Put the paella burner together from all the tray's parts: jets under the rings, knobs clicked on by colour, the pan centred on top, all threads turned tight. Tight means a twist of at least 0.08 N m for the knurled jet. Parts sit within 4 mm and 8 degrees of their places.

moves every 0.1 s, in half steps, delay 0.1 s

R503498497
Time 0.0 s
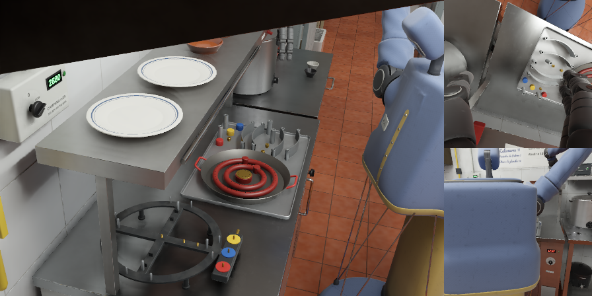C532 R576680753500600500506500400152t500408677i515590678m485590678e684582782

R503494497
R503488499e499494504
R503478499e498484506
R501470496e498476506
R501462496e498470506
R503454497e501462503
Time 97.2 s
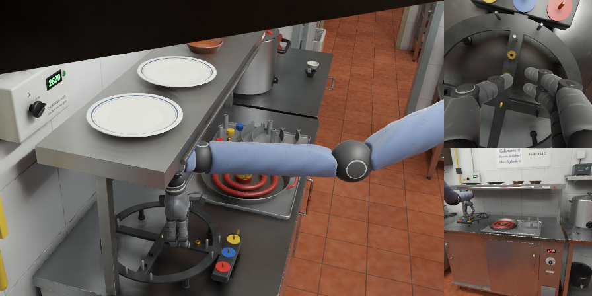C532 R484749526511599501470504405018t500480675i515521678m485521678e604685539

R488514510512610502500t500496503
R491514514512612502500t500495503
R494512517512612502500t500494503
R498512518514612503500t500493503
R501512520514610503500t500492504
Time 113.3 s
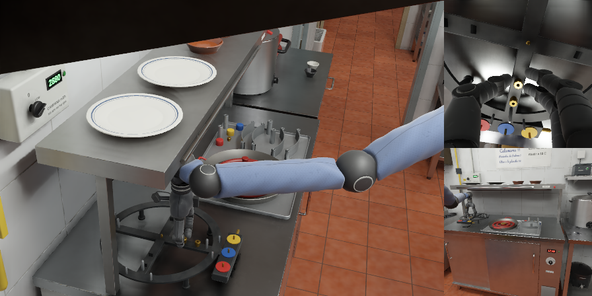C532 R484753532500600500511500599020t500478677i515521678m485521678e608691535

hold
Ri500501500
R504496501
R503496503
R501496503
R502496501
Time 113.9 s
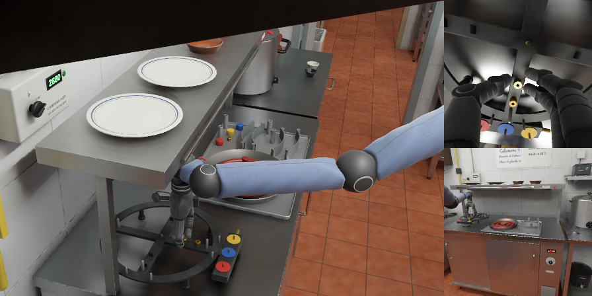C532 R484753532500600500511500599020t500478677i515520678m485521678e608690535

hold
hold
R506496502i500501500
R508496503
hold
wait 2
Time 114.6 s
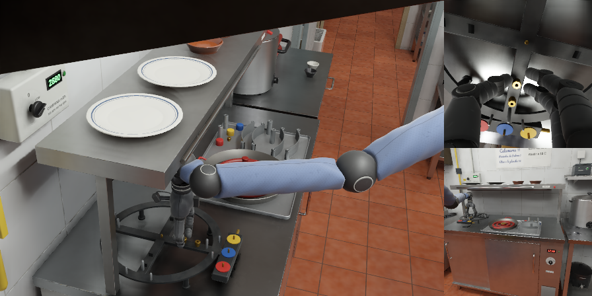C532 R484753533500600500511500599021t500478677i515522678m485521678e608691536

Ri500499500
hold
hold
R504494499
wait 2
Rt500505500i500496500m500496500
Ri500495500m500495500
Rt500505500
Rt500500499i500500499m500495500
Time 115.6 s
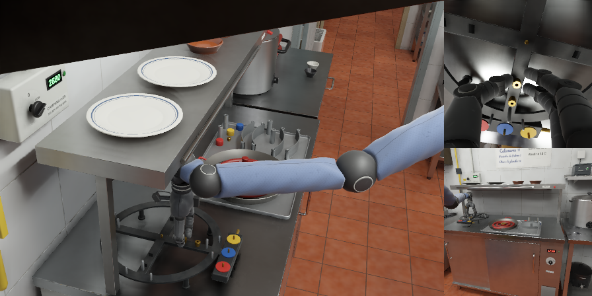C532 R484753533500600500511500599016t500481677i515519678m485518678e608691536

Rt500500499i500500499m500495500
Rm500495500
Rm500495500
Rt500505498i500497499m500496498
Rt500516494i500489496m500489495
Rt500525488i500481493m500482491
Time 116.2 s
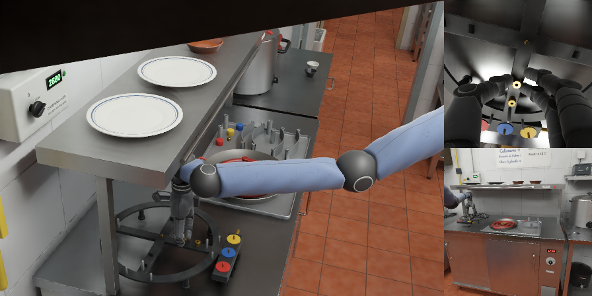C532 R484753533500600500511500599012t500481676i515518677m485512678e608691536

R504494501500504500500t500527487i500482493m500480490
R505494504500524500500i500487495m500477489
R506494507500546500500m500476489
R506494507502556501500i500497499
R507494505502556501500
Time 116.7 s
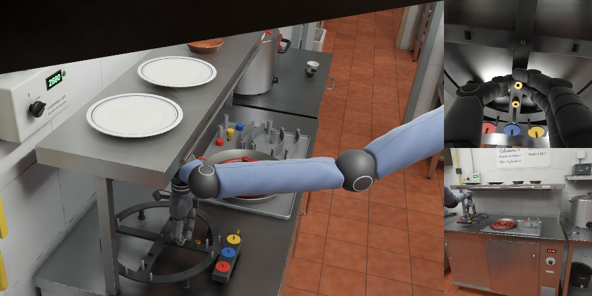C532 R484753533500600500532500595000t500486675i515499670m485513678e607688534

R509494505502554501500
R509494505500548500500
R508494503501530498500
R508494503
hold
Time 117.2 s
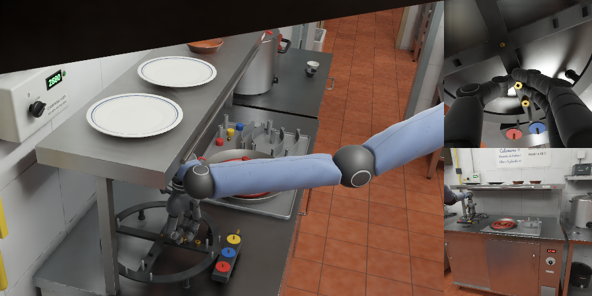C532 R484753533500600500565500576000t500486675i515499670m485513678e604683531

Rm500475488
Rt500518492i500499500m500480492
Rt500506498m500493498
Rt500499500i500501500m500501500
Rt500498500i500502500m500502500
Rt500497499i500504500m500503499
Rt500497499i500505500m500504499
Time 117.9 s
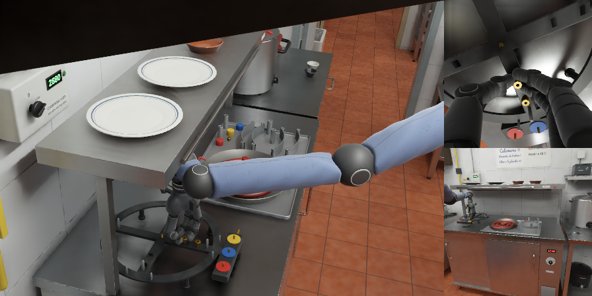C532 R485753534500600500565500576003t500482676i515501671m485516678e604683532

Rt500495500i500513504m500507500
Rt500494501i500515506m500505500
Rt500498501i500514506
Ri500509504
Ri500505502
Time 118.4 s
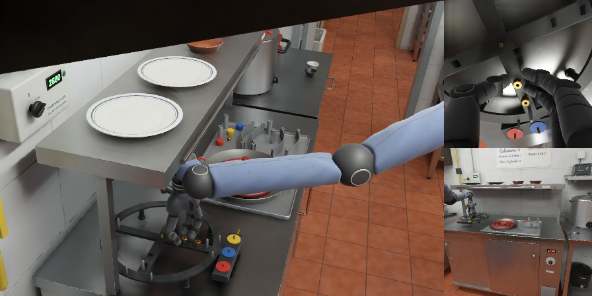C532 R485753534500600500565500576019t500477676i515518677m485521678e604683532

Ri500503501
hold
hold
Ri500501500
R506494500
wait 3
R510488497501482515500e526540499
R514482492502462530500
